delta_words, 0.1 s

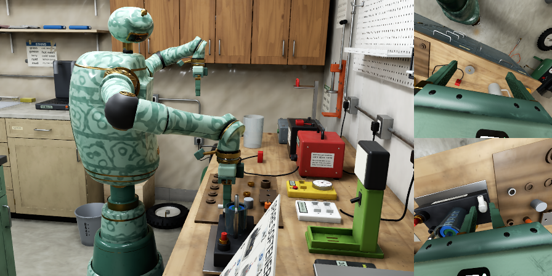R 63 444 1033, 1 100 0, 11 0 99, 29. L -41 232 1829, 0 100 0, -4 0 100, 110. Base. Camera 542, 0 24 97, 100 -1 0

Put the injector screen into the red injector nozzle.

R up 22 away 8 tipaway 0 L right 0 B500500500
